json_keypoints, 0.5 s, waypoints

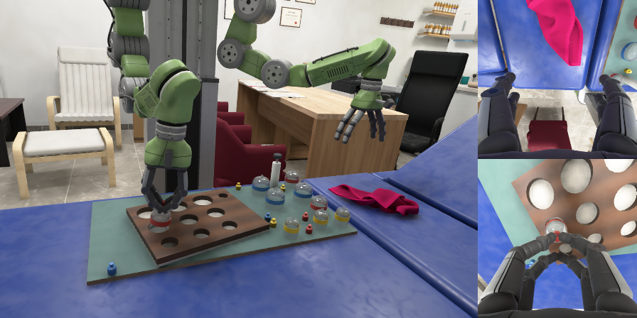R 505 -173 803, -1 -10 -100, 20 98 -10, 2, tips 18 -8 146, 18 10 146, -18 5 145, -18 -5 145. L 376 469 886, 0 0 -100, 0 -100 0, 126, tips 18 74 147, 18 -74 147, -18 -74 147, -18 74 147. Base. Camera 1113 -274 1134, -86 38 -34, 38 92 7
{"right": {"points": [506.1, -161.0, 922.1, 503.1, -183.4, 803.7, 507.5, -161.9, 801.6], "thumb": [18.4, -8.5, 146.2], "index": [18.4, 9.6, 146.4], "middle": [-18.4, 5.2, 145.4], "ring": [-18.4, -5.5, 145.4]}, "left": {"points": [375.9, 469.3, 1006.1, 375.7, 396.2, 886.1, 375.8, 542.3, 886.0], "thumb": [18.4, 74.0, 146.6], "index": [18.4, -74.1, 146.5], "middle": [-18.4, -74.1, 146.5], "ring": [-18.4, 74.1, 146.5]}, "base": [0.0, 0.0, 0.000]}

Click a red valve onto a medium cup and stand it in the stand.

{"right": {"points": [503.0, -188.3, 914.9, 502.1, -193.8, 794.6, 506.1, -174.3, 795.4], "thumb": [18.4, 4.3, 140.4], "index": [18.4, -11.1, 136.3], "middle": [-18.4, -11.5, 136.6], "ring": [-18.4, 11.3, 136.6]}, "left": {"points": [375.8, 468.8, 1006.2, 375.6, 395.9, 886.1, 375.7, 542.0, 886.3]}}
